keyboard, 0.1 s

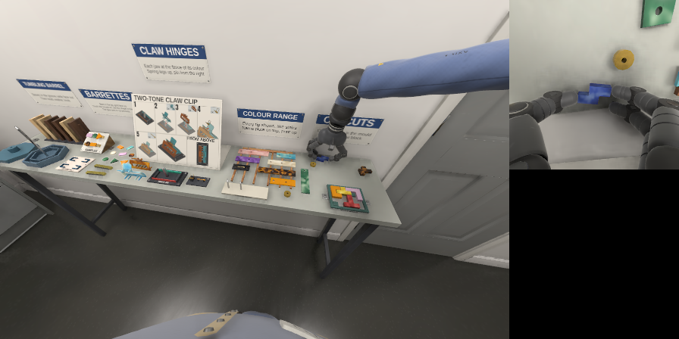R 328 528 632, 4 99 17, -93 -3 38, 51, tips 0 -37 163, 15 37 164, -15 36 164. Base. Camera 541, 0 69 72, 100 0 0

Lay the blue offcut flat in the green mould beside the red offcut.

> x21 middle 0 -1 1
